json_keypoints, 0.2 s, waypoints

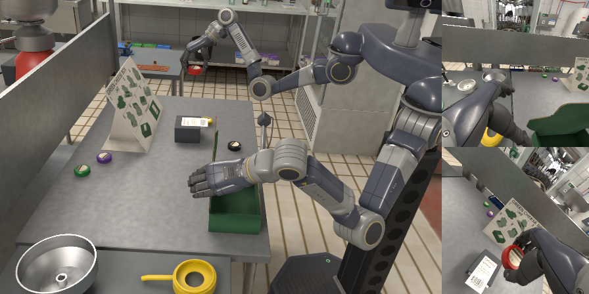R 555 -502 321, 4 0 -100, 100 -6 4, 52, tips 16 13 125, 21 80 125, 4 81 125, -12 75 122, -27 77 109. L 595 195 296, 1 -66 -75, -100 -1 0, 96, tips 15 12 123, 21 -106 124, 4 -106 125, -12 -107 121, -28 -104 102. Base. Camera 756 907 840, -19 -83 -53, -98 19 6
{"right": {"points": [549.7, -501.8, 440.4, 518.6, -499.8, 319.1, 590.6, -504.2, 322.0], "thumb": [15.6, 13.4, 124.9], "index": [21.0, 80.5, 125.4], "middle": [4.1, 80.8, 125.1], "ring": [-12.2, 75.1, 121.8], "little": [-27.2, 77.2, 109.3]}, "left": {"points": [594.3, 274.3, 386.0, 537.2, 194.1, 296.2, 653.2, 195.2, 296.3], "thumb": [14.9, 12.5, 122.9], "index": [20.7, -105.9, 124.1], "middle": [3.9, -106.2, 125.1], "ring": [-12.3, -107.0, 121.5], "little": [-28.1, -104.4, 102.2]}, "base": [0.0, 0.0, 0.000]}

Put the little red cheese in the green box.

{"right": {"points": [550.5, -501.2, 440.5, 526.5, -499.7, 319.5, 583.7, -503.2, 321.7], "thumb": [15.6, 22.4, 124.3], "index": [20.8, 75.6, 124.5], "middle": [4.2, 77.9, 125.2], "ring": [-12.2, 75.0, 121.7], "little": [-27.3, 77.8, 109.4]}, "left": {"points": [595.0, 275.5, 385.3, 537.7, 195.4, 295.5, 653.7, 195.9, 296.0], "thumb": [14.6, 12.0, 123.2], "index": [20.2, -105.6, 124.0], "middle": [4.6, -106.5, 124.9], "ring": [-12.3, -106.9, 121.5], "little": [-28.2, -104.4, 102.2]}, "base": [-20.4, 48.9, -0.161]}
